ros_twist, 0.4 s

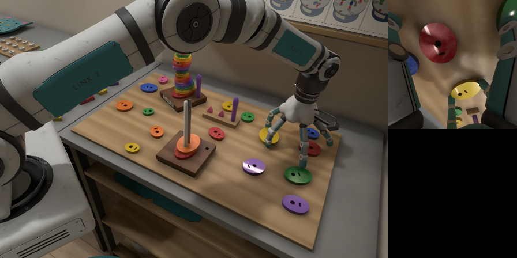R 746 -71 24, -4 5 -100, -67 74 6, 156, tips 0 -118 127, 110 -36 131, 44 53 147, -43 56 148, -110 -36 131. Base. Camera 157 -409 570, 44 62 -65, 83 -56 3

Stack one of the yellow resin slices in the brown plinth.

twist: {linear: {x: -0.001, y: 0.002, z: 0.012}, angular: {x: 0.00, y: -0.01, z: -0.03}}
gripper: {position: 0.137}
thumb: {thumb_x: 0.000, thumb_y: 0.000, thumb_z: 0.000}
index: {index_x: 0.000, index_y: 0.000, index_z: 0.000}
middle: {middle_x: -0.030, middle_y: -0.005, middle_z: -0.006}
ring: {ring_x: 0.009, ring_y: -0.002, ring_z: -0.001}
little: {little_x: 0.000, little_y: 0.000, little_z: 0.000}
cmd_vel: {linear: {x: 0.000, y: 0.000}, angular: {z: 0.000}}
